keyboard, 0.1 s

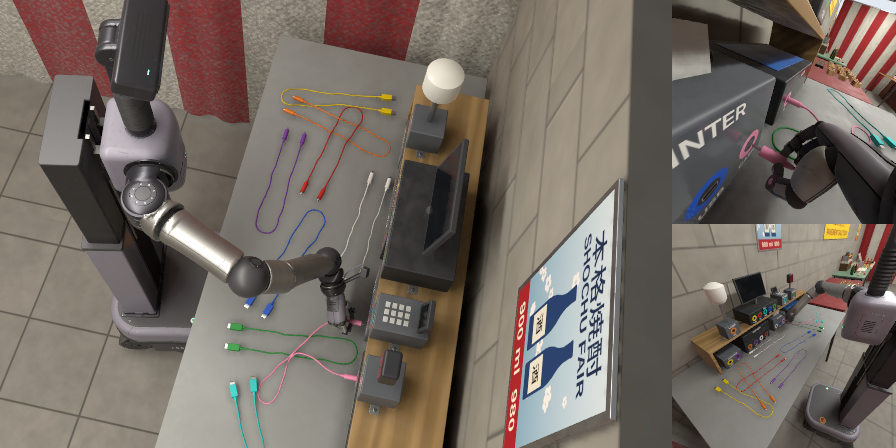R 167 1785 538, 48 87 -11, -23 1 -97, 3, tips 15 27 90, 15 47 91, 6 38 52, -8 36 46. Base. Camera 1816, 6 91 42, 100 -7 0

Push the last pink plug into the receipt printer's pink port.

> d1 x3
